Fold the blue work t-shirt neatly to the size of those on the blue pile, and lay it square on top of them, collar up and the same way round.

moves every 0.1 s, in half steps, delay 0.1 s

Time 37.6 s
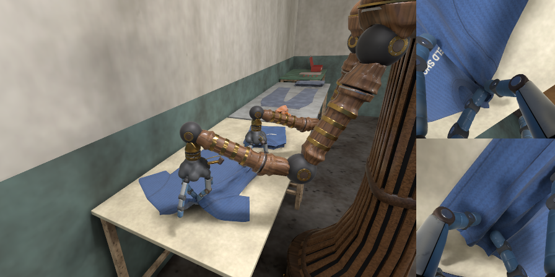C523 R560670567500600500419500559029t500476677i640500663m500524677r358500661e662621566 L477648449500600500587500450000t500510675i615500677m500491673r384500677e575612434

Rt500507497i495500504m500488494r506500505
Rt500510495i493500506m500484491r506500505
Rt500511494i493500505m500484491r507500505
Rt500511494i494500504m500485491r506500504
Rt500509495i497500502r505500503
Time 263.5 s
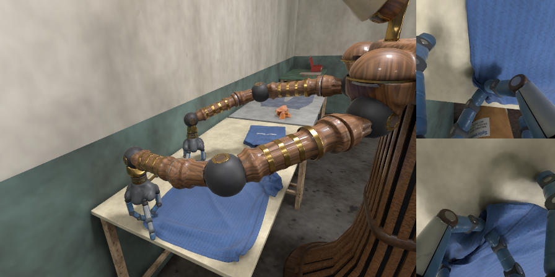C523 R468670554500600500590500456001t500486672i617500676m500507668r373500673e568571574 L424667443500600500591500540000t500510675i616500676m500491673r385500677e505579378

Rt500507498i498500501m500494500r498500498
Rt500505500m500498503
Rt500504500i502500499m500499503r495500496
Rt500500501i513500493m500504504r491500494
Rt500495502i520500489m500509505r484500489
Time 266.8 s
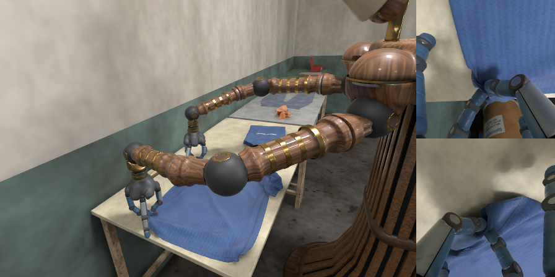C523 R471659552500600500590500456000t500489675i628500671m500509674r371500671e571563580 L426661442500600500598500518000t500510675i616500676m500491673r385500677e506576375

R525470491 L517478493500524500500
R527472491 L519482492500524500500
R528472488e504484509 L521484492500524500500
R530478488e506482509 L521486492500526498500e501494494
R530482486 L521488492500526498500
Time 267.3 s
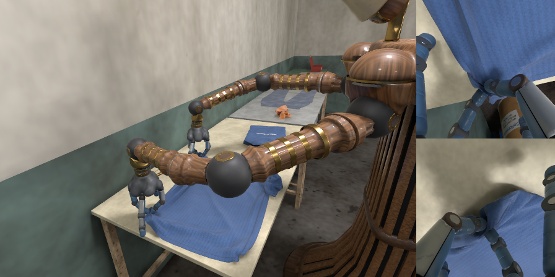C523 R478652549500600500590500456000t500489675i628500671m500509674r371500671e575557586 L430657440500600500600500494000t500510675i616500677m500491673r385500677e507574369

R530484488 L521486492500526500500
R534490487 L525492491500526500500
R536490485 L522492490500526500500
R536492485 L522494490500528500500
R534494485 L523494492500528498500
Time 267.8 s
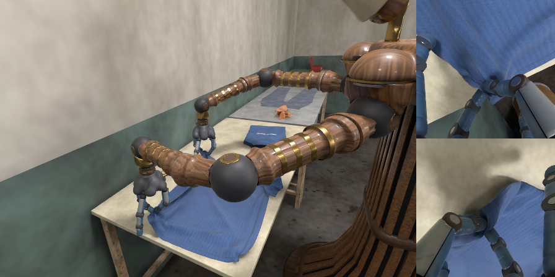C523 R486649545500600500590500456000t500489675i628500671m500509674r371500671e579554591 L436655437500600500595500469000t500510675i616500677m499491673r385500677e510573362

R532496486e505494505 L523496492500526498500e503494493
R532500488 L521498492500526500500
R534504485 L521500492500524500500
R534510485 L523504492500524500500
R532512488 L521506492500524500500
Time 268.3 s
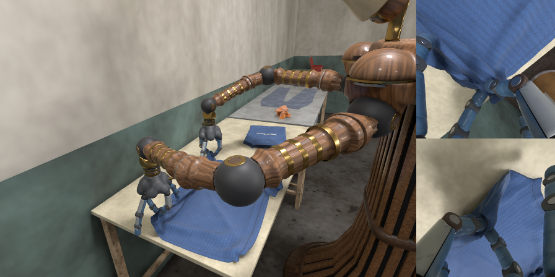C523 R495649541500600500590500456000t500489675i628500671m500509674r371500671e582552594 L441655435500600500584500446000t500510675i616500676m499491673r385500677e512572357

R530514488 L521506492500524498500
R528514488e500502500 L521506492500524498500
R526514489e502502500 L519508492500524500500e503502495
R526514489 L517508493500522500500e503498495
R527518491 L515508495500520500500
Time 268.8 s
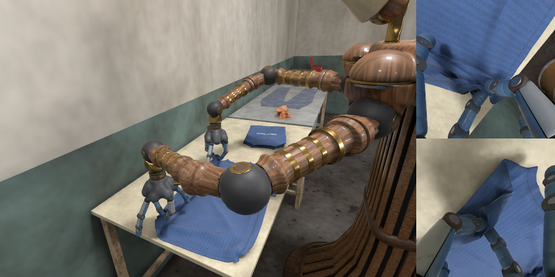C523 R502653537500600500590500456000t500489675i628500671m500509674r371500671e584553596 L446658432500600500569500427000t500510675i616500676m499491673r385500677e514572354

R525520491 L515512495500520500500
R521520492 L515512495500520500500
R521520492 L515512495500520500500
R519520492 L513512495500518500500
R517520493 L511512496500516500500
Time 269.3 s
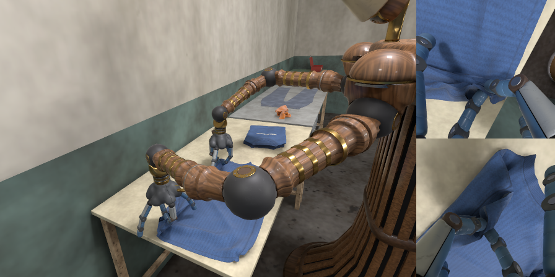C523 R508659535500600500590500456000t500489675i628500671m500509674r371500671e585557598 L450662431501600500553500415000t500510675i616500676m499491673r385500677e516574351

R513518495 L510510498500512500500
R512514498e495506495 L508506499500510500500
R508508499 L506504499
R506504499 L504502499500504502500
R504502499
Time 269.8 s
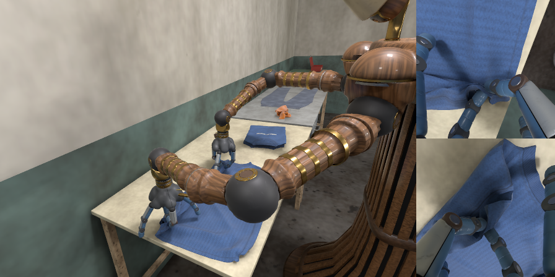C523 R510664533500600500590500456000t500489675i628500671m500509674r371500671e585558598 L451664430501600500545500411000t500510675i616500676m499491673r385500677e517575350

hold
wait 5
R500498500
hold
hold
hold
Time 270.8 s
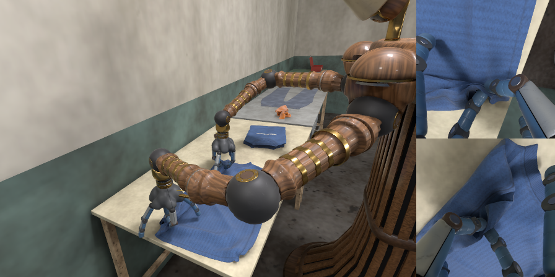C523 R510664533500600500590500456000t500489675i628500671m500509674r371500671e585558597 L451664430500600500544500410000t500510675i616500676m499491673r385500677e517575350

hold
L506498499
R502500502 L508498499
R499500504 L513498495
R497500505 L519498492
R499500504 L520498490
R499500504 L520498490
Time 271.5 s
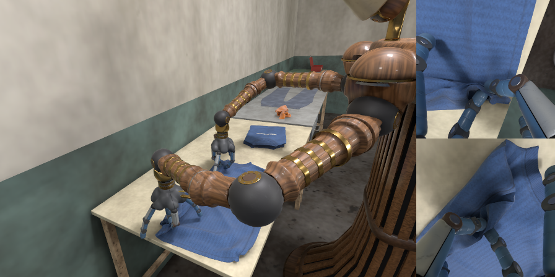C523 R509664534500600500590500456000t500489675i628500671m500509674r371500671e585558597 L454665428500600500544500410000t500510675i616500676m499491673r385500677e519576347

R497500505 L519498490e503496493
R497500505 L519500490
R497500505 L519498490
R496500503 L520498490
R498500502 L517498493
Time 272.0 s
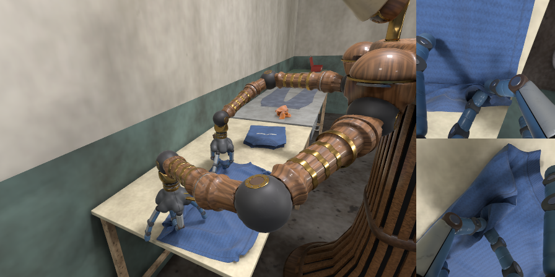C523 R508665535500600500590500456000t500489675i628500671m500509674r371500671e585559597 L459665425500600500544500410000t500510675i616500676m499491673r385500677e522575343

L509498496
hold
hold
hold
hold
R504498499t500516490i502500499m500477483r499500499 L504498497t500485490i502500500m501522484r497500499
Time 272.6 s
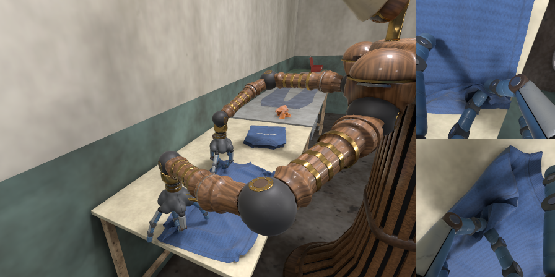C523 R507665535500600500590500456000t500489675i628500671m500509674r371500671e585559597 L460665424500600500544500410000t500510675i616500676m499491673r385500677e522575342

R508498499t500507496i508500494m500488492r494500496 L505498495t500494495i512500494m501511493r488500494
R510498498t500491502i511500492m500509502r486500489 L507498495t500510502i520500488m501490503r478500488
R511500496t500491504m500511505r485500488 L507498495t500510504i520500487m501488505r479500487
R511500496t500484504m500519505 L507498493t500516504i519500487m501480506r484500489
R510498498t500493502i505500496m500510503r491500492 L505498493t500507503i511500492m501490504r489500491
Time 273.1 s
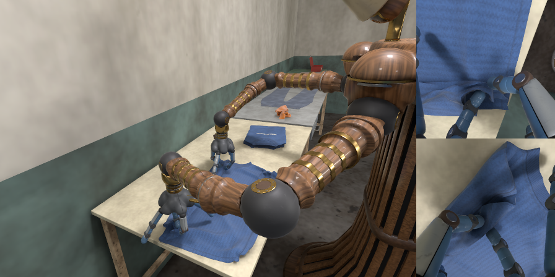C523 R509665534500600500590500456022t500478679i638500664m500520678r361500664e585559598 L461665423500600500544500410023t500522678i640500663m500479678r361500663e524575340

R508498499t500492501i505500496m500509501r491500492 L505498495t500508500i506500495m500491501
R507498497t500491500i505500496m500510500 L506496497t500510500m500490500
R508492499t500490500i505500495m500510500r495500496 L504490497m500490500
R504484501r498500498e498488498 L504484497i504500497r497500497
R504476499 L504474499e494486503
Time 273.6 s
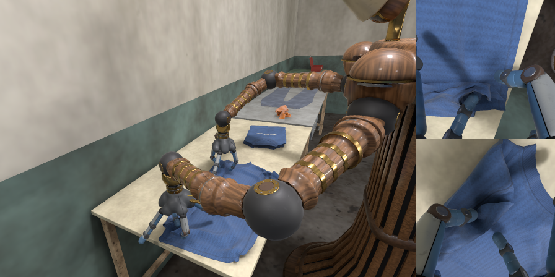C523 R511664534500600500590500456050t500465679i644500659m500534679r354500657e586558598 L462664421500600500544500410050t500535679i643500660m500465679r356500660e525575339

R504466499 L504466499i503500497e494480503
R504462501 L502460500e494480503
R506464499 L504464499e494484503
R506464499 L504462499
R504466501 L502464498
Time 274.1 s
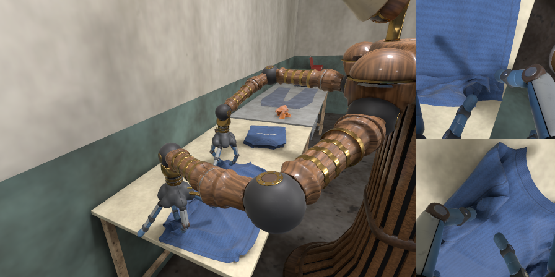C523 R511654533500600500590500456052t500464679i646500657m500536679r354500657e587552599 L462654421500600500544500410052t500536679i646500657m500464679r356500660e525569338

R502472502 L502472500
R502482502 L504482501
R504492501 L504490501
hold
hold
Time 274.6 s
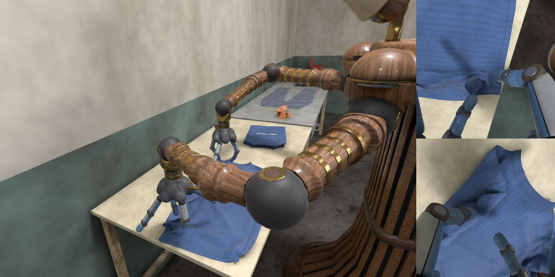C523 R511650533500600500590500456052t500464679i646500657m500536679r354500657e587550599 L462650421500600500544500410052t500536679i646500657m500464679r356500660e525567337

R507498497t500498500m500502500 L508500499498504500500m500501500r498500498
R517500491 L515500495500506500500t500496499i498500502m500505498
R530502484 L529502492500510500500t500498500i500500501m500502500
R543504478 L542504488500516500500t500497499i499500501m500504499
R558506471e507496505 L556508483500524500500t500501501i500500499m500499501r495500496e524500475
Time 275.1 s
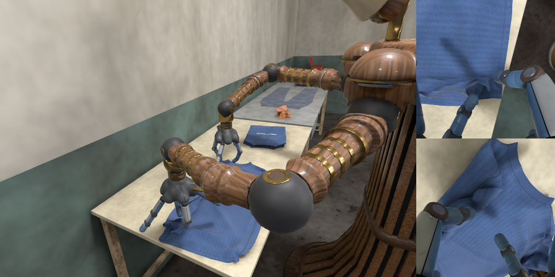C523 R517651530500600500590500456056t500462679i646500657m500537679r354500657e589550601 L468651419500600500536500407046t500533678i646500658m500467678r358500661e528567334

R568506463e505494503 L566510481500530500500t500501500i501500499e529496470
R572506460e502498502 L570508481500530500500i504500496r497500497e531498470
R572508460e500502500 L571510478500530498500
R572508462 L571510478500530498500i504500496
R572508462 L570510481500530498500
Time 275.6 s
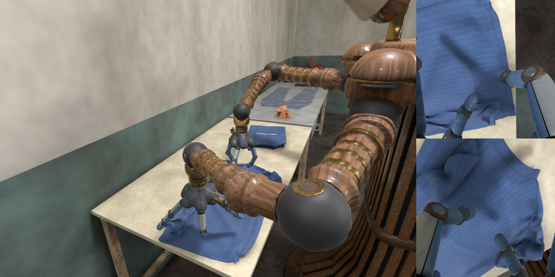C523 R536653518499600500590501456056t500462679i646500657m500537679r354500657e590549602 L486654413500600500508500400048t500534679i644500660m500466679r354500657e538567324

R574508459e495508497 L570512481500530500500
R574508459e490502492 L572512480500530500500
R572508460 L571510478500530498500
R572508460 L571510478500530498500
R572508460 L570510481500530498500
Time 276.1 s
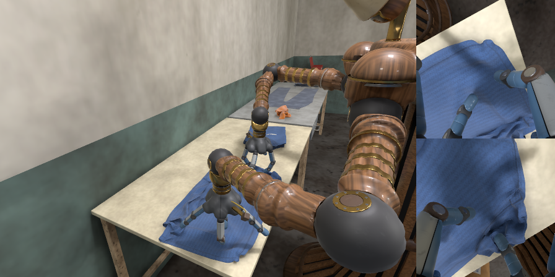C523 R556655507500600500590500456056t500462679i646500657m500537679r354500657e588551600 L505658406499600500478500403048t500534678i644500660m500466679r354500657e550566314

R570508462 L570510481500528498500e536490477
R561506468 L558508483500524500500e530490484
R548504475 L546506487500520500500e524494487
R532502484 L531504492500512498500
R519502490 L520502496500508498500
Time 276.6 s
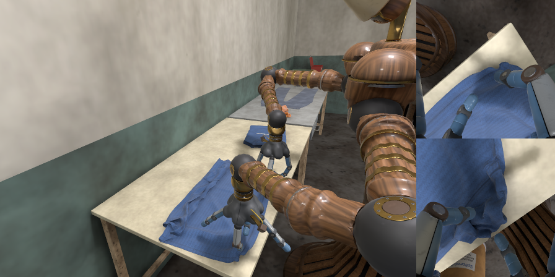C523 R570657498500600500590500456056t500462679i646500657m500537679r354500657e584554597 L519660402500600500458500409048t500534678i644500660m500466679r354500657e559564309

R511502496
hold
R502498502
hold
R502500502t500503500m500497500
R502506502t500506500m500495500 L502504502
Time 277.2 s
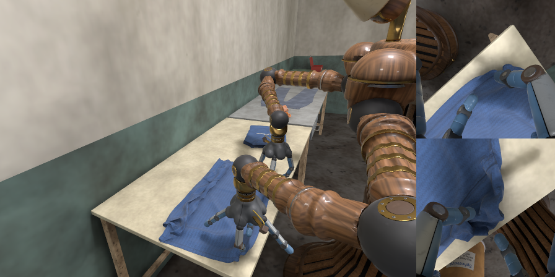C523 R571657498500600500590500456055t500463679i646500657m500537679r354500657e584555596 L520661402500600500456500410048t500534678i644500660m500466679r354500657e560564309

R505514503t500503500m500498500e497502496 L503510504
R505526505t500506497i498500502m500491496r503500502 L501518508
R505534507t500502500i501500500m500498500r501500500 L501524508
R508538509t500505499i498500502m500493498r502500502 L501528508
R508536509t500508497i492500506m500489496r504500504 L502526510
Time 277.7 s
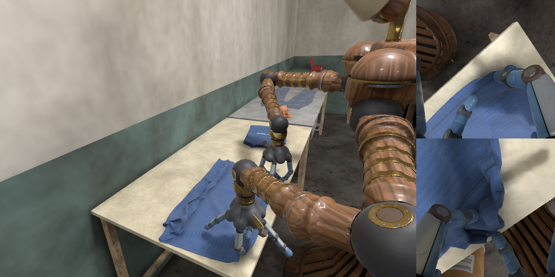C523 R572665499500600500590500456040t500470678i646500658m500530678r355500658e584559596 L520667403501600500456500410048t500534678i644500660m500466679r354500657e558568310

R505528507t500498501i501500500m500502501r499500499 L501520508
R503518504 L501512504
R504508501 L502506502
R504502501 Lt500500501
Rt500497501m500503501
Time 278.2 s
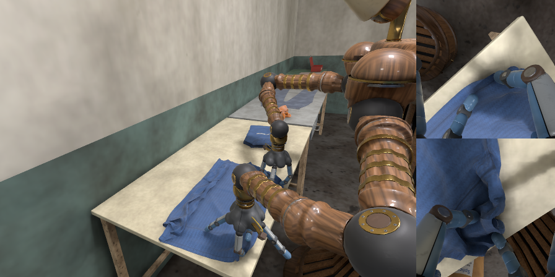C523 R573669500500600500590500456040t500470678i646500657m500530678r354500657e584562597 L520669404500600500456500410046t500533678i643500660m500467678r354500657e557571311

Lt500499501i502500498m500501501
Rt500496502m500504502 Lt500498499m500505498r501500501
Lt500492497i499500501m500513495r507500506
Rm501505502 Lt500489495i495500504m500517492
Rt500495502 Lt500493497i492500506m500511495r508500506
Lt500499500i491500506m500503500r508500506
Rt500499501m500501501 Li492500506m500498502r508500506
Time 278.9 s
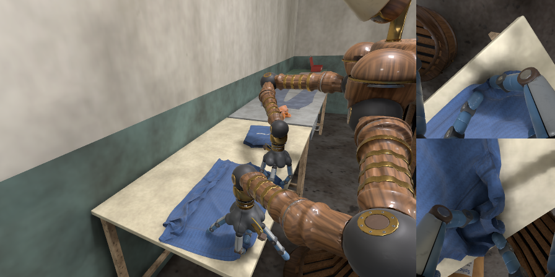C523 R573669500500600500590500456042t500469678i646500657m500531678r354500657e585562597 L520670404500600500456500410020t500522674i636500666m500483672r362500664e557571311

Rt500503499i499500501m500495498r501500502 Li492500505r508500505
Rt500508496i495500505m500489495r504500504 Lt500501502i492500505m500498502r508500505
Rt500511495i492500506m500484493r508500506 Lt500502502i496500502m500497502r508500505
Rt500507497i492500506m500489495r508500506 Lt500503502i498500501m500496502r508500505
Ri492500506m500495498r508500506 Lt500503502i500500499m500496502r502500501
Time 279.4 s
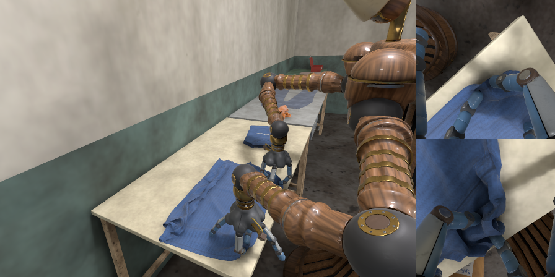C523 R573670500500600500590500456020t500479674i639500663m500518673r360500662e585563597 L520670404500600500456500410024t500523676i626500673m500479675r374500672e557571311

Rt500504499i492500505m500495498r508500506 Lt500501501m500500501r499500499
Ri492500505m500497499r508500505 Lt500499500i499500501m500503499r500500499
Rt500508497i492500505m500490495r508500505 Lt500495498i499500501m500509496r501500500
Ri492500505r508500505 Lt500492496i496500502m500514493r503500502
Rt500508496i492500505m500489494r508500505 Lt500487493m500519488r504500502
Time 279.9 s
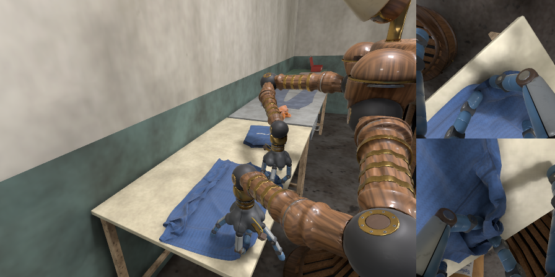C523 R573670500500600500590500456005t500486672i628500671m500510669r372500670e585563597 L520670404500600500456500410017t500520675i624500673m500483674r376500673e557571311

Rt500506497i491500504m500492496r509500504 Lt500489494i495500502m500516490r505500503
Rt500509495i492500504m500488493r508500504 Lt500489494i496500502m500515490r505500503
Rt500509495m500489494 Li496500502r505500502
Rt500511495m500487494r503500502 Lt500489494i497500502m499515490r504500502
Rt500510496m500490496 Lt500488493m499516490
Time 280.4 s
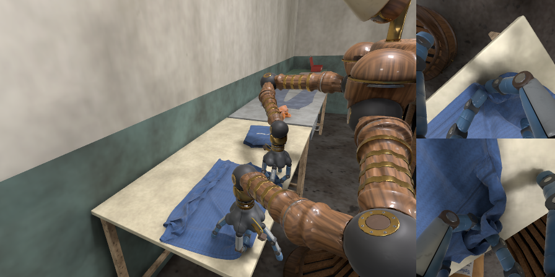C523 R573670500500600500590500456002t500486673i617500677m500507669r383500676e585563597 L520670404500600500456500410000t500513672i618500676m501493668r382500676e557571311

Rt500511495m500489495 Lt500486492i498500501m499518489r503500501
Rt500511495i499500500m500489495 Lt500486493m499517491
Rt500517490i500501500m500480487 Lt500483491m499520488
Rt500519488m500477484 Lt500481489m499521486
Rt500520487 Lt500481488m499523484
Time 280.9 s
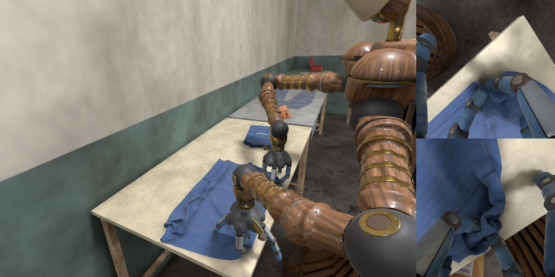C523 R573670500500600500590500456001t500487676i616500677m500508673r384500677e585563597 L520670404500600500456500410000t500513675i615500677m501494672r383500676e557571311

Ri500499500m500476483 Lt500481487
hold
Rm500476482
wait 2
R502496502 L502498502
R502492502 L502494502
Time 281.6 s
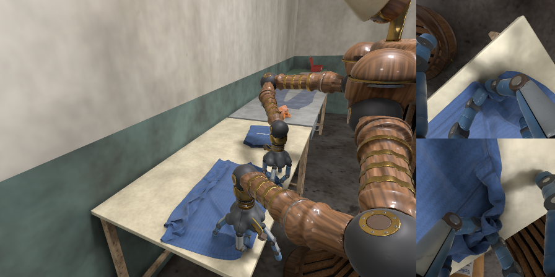C523 R573669500500600500590500456001t500488676i616500677m500508673r384500677e585562597 L520670405500600500456500410000t500512675i615500677m501493673r383500676e557571311

R500484502 L500486502r501500501
R498476502 L500480502
R496468503 L498474502
R495462505 L495468505
R493458505 L493468505
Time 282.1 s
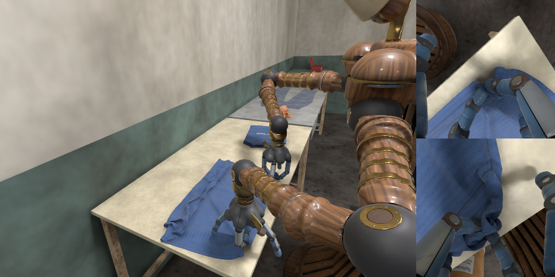C523 R571662501500600500590500456001t500488676i616500677m500508673r384500677e586557598 L519664405500600500456500410000t500512675i615500677m501493673r384500677e556568311

R489458506 L493468507
R485460509e507464505 L489470508
R482462512e507462503 L486470511
R476462513e509468506 L482472512
R470464516 L478474514
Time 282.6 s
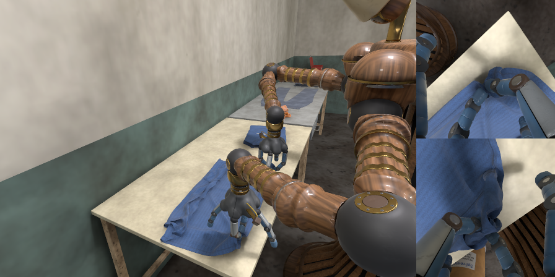C523 R566651503500600500590500456001t500488676i616500677m500508673r384500677e588548600 L515656407500600500456500410000t500512675i615500677m501493673r384500677e552563313

R469470518 L476478515
R468474516 L476480515
R467480517 L476486515
R467484519 L474488515
R465486519 L475488517
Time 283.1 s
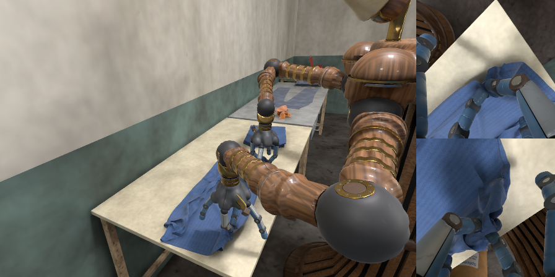C523 R556645508500600500590500456001t500488676i616500677m500508673r384500677e591544602 L508652412500600500456500410000t500512675i615500677m501493673r384500677e546561317

R465490519 L475490517e473496519
R463494521 L475494517e473496519
R463496521e500496498 L474496515e473500519
R465502519500500502500 L474498515500500502500e475504521
R465506519 L476502513
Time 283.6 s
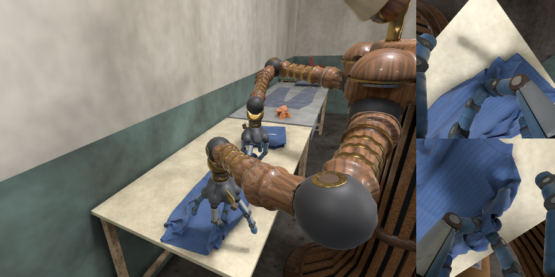C523 R545643513500600500590500456001t500488676i616500677m500508673r384500677e591542602 L500650416500600500456500410000t500512675i615500677m501493673r384500677e540560322

R465514519 L478508512
R465516519 L478508512
R465518519 L480510512
R468520516 L480512512
R470522516e488514490 L480512512
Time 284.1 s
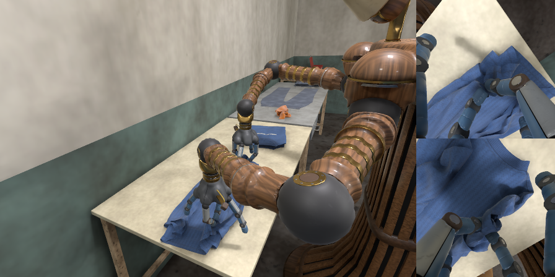C523 R535649518500600500590500456001t500488676i616500677m500508673r384500677e590547602 L493654419500600500456500410000t500512675i615500677m501493673r384500677e535563326

R472522515 L481514510
R474524515 L483516509
R476528515 L484518511
R476530513 L486518511
R480530512 L485520509
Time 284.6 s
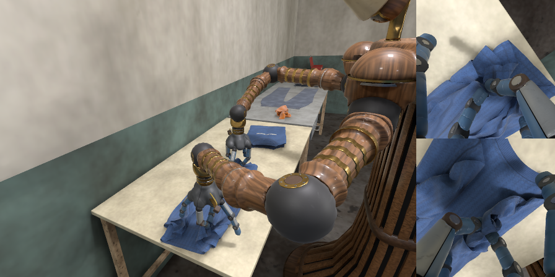C523 R527656522500600500590500456001t500488676i616500677m500508673r384500677e588552600 L487659422500600500456500410000t500512675i615500677m501493673r384500677e532567330

R485526509 L489518506
R489520506 L493512503
R495512505e495504495 L497506505
R499506504 L501504504e491498508
R500502502 Le493496507
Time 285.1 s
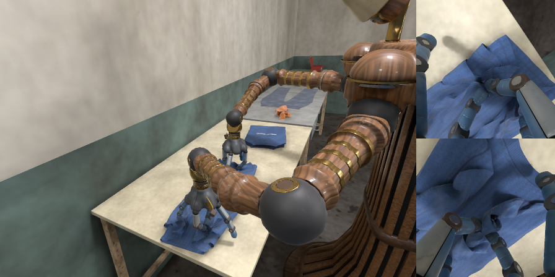C523 R524662524500600500590500456001t500488676i616500677m500508673r384500677e587555599 L485663423500600500456500410000t500512675i615500677m501493673r384500677e530569332

L500496500
hold
hold
hold
R506492501
R510488498
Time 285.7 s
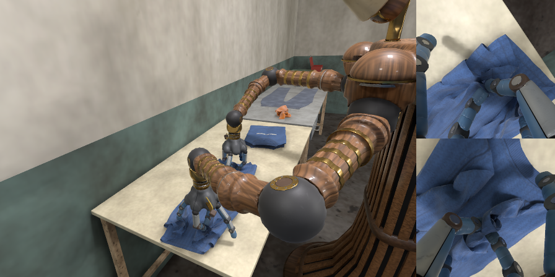C523 R524662524500600500590500456001t500488676i616500677m500508673r384500677e587554599 L485663423500600500456500410000t500512675i615500677m501493673r384500677e530569332

R515480495
R521472494
R527468493
R533466490
R535470489
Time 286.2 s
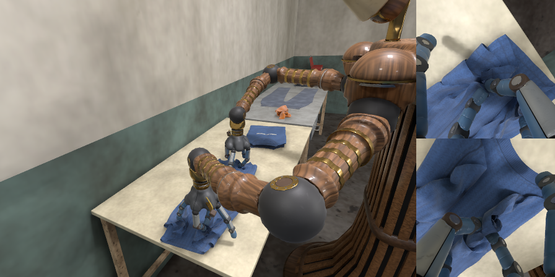C523 R529655522499600500590501456001t500488676i616500677m500508673r384500677e590550601 L485663423500600500456500410000t500512675i615500677m501493673r384500677e530569332

R537474489
R538480487
R542486486e505488503
R548490485e505488503
R552490484e504492501
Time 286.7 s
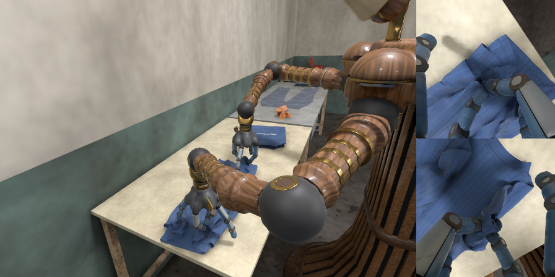C523 R539650518499600500590501456001t500488676i616500677m500508673r384500677e592546603 L485663423500600500456500410000t500512675i615500677m501493673r384500677e530568332

R548490485
R541492488
R528496495
R511500502
R490506510
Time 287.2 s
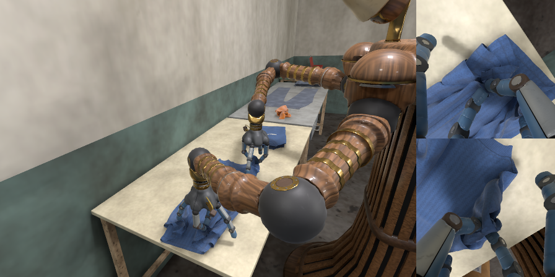C523 R549648515499600500590501456001t500488676i616500677m500508673r384500677e593545604 L485663423500600500456500410000t500512675i615500677m501493673r384500677e530569332

R475512517
R465516521
R463518521e493510495
R469520518
R474522515
